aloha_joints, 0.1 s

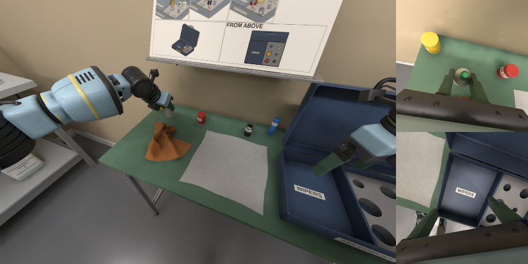R joints 26 128 13 130 121 -64 32, 391 -329 150, 8 3 -100, 17 -99 -1, 110. L joints 123 29 -89 75 73 -57 29, 738 137 80, 56 -24 -80, -38 -93 1, 32. Torso joints 302. Base. Head 0 44. Camera 228 0 416, 72 0 -69, 0 -100 0
[2.147, 0.503, -1.548, 1.307, 1.266, -0.993, 0.502, 0.30, 0.458, 2.242, 0.232, 2.274, 2.103, -1.125, 0.564, 1.00, 0.302, 0.000, 0.000, 0.000, 0.002, 0.768]

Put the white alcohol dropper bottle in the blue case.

[2.186, 0.495, -1.560, 1.442, 1.239, -1.052, 0.635, 0.24, 0.449, 2.243, 0.230, 2.276, 2.097, -1.117, 0.567, 1.00, 0.305, 0.000, 0.000, 0.000, 0.001, 0.767]
